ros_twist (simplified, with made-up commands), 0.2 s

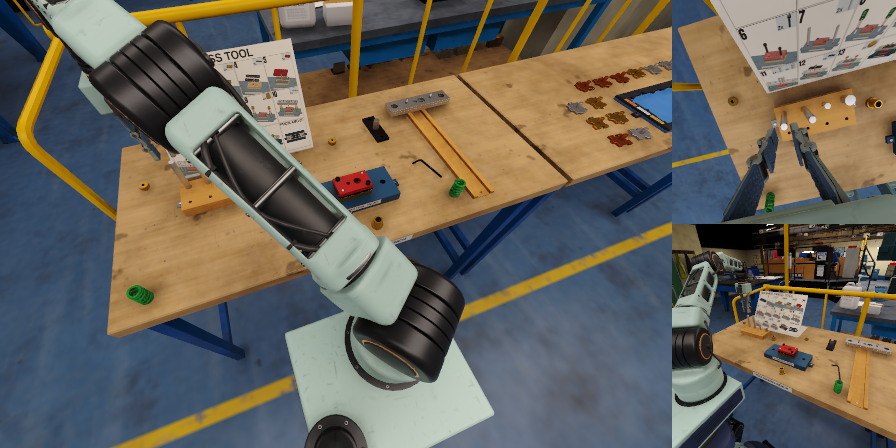R 595 335 171, 0 0 -100, 1 -100 0, 25. Base. Camera -15 111 625, 50 -18 -85, -34 -94 0

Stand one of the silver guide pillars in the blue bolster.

twist: {linear: {x: -0.002, y: -0.004, z: -0.020}, angular: {x: 0.00, y: 0.00, z: 0.00}}
gripper: {position: 0.025}
cmd_vel: {linear: {x: 0.000, y: 0.000}, angular: {z: 0.00}}
